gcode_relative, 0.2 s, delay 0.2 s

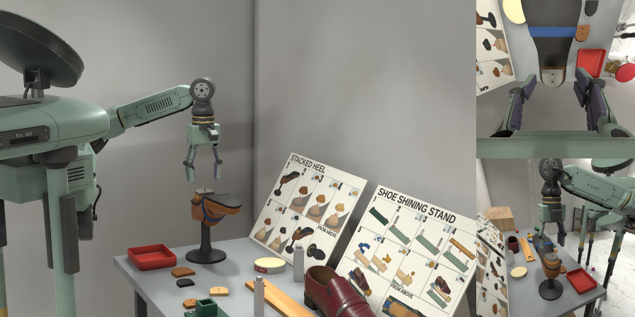R 687 -11 248, -1 -1 -100, -91 42 1, 68. Camera -824 -1414 731, 75 63 -21, 64 -76 0

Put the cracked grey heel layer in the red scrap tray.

G91 G1 X0.0 Y-0.5 Z-16.2
